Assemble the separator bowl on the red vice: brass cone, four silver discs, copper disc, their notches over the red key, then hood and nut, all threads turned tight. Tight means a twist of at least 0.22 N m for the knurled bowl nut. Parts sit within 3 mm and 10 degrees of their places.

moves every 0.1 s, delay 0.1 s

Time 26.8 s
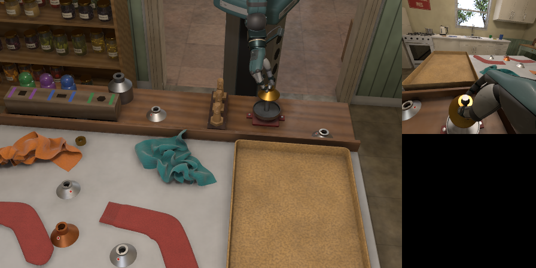C544 R560748568548581467443500418016t515526625i516569625m507545562e547627647

hold
R499509500
R499519500
R500524500
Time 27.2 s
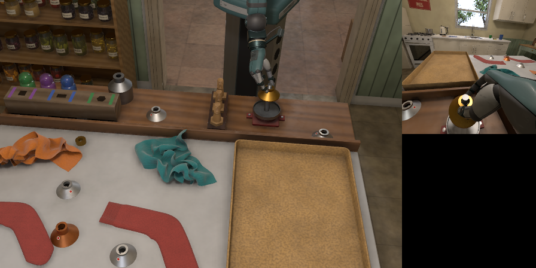C544 R560750568548581467443500418016t515526625i516569625m507545562e547628646

R500524500
R499524500
R499523500
R500521500
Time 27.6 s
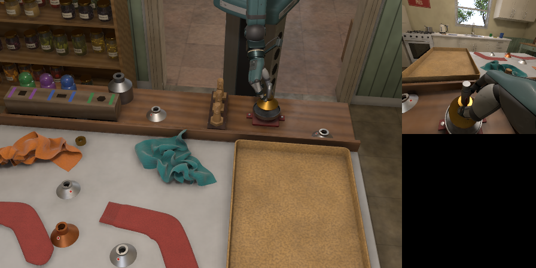C544 R560762568548581467443500418016t515526625i516569625m507545562e547638636

R500518500
R499510500
R499503501
hold
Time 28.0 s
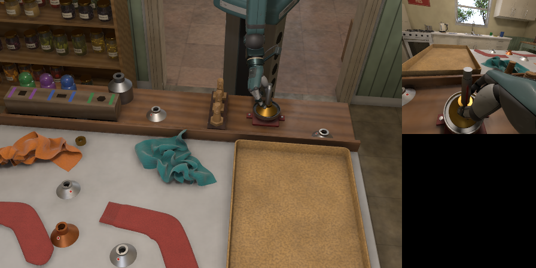C544 R560767568548581466443500418016t516526625i516569625m507545562e547641632

hold
R500501500t501506499i500495499
Rt500502500i500498500
Rt500499500i500501500
Rt500497500i500503500
Rt500495500i500505500
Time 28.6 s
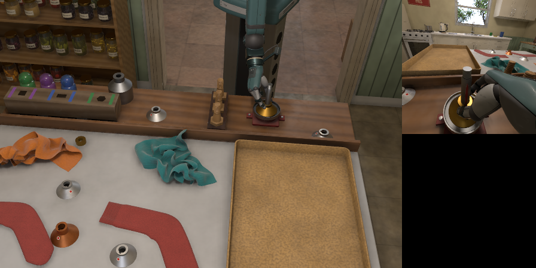C544 R560768568548581467443500418017t516525625i516570625m507545562e547642632

Rt499486499i500513500m500499505
Rt499489499i500509500m500499506
Rt499494500m500500507
Rt500499500m500500506
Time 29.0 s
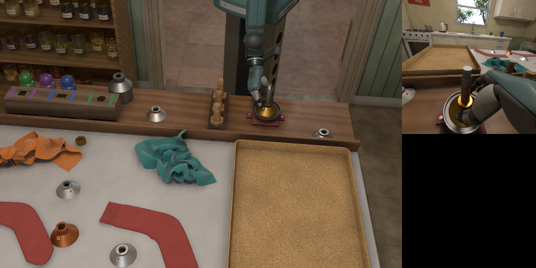C544 R560768568548581467443500418033t515514624i516581625m507544566e547642632

Rm500500505
Rm500500504
hold
R500497500
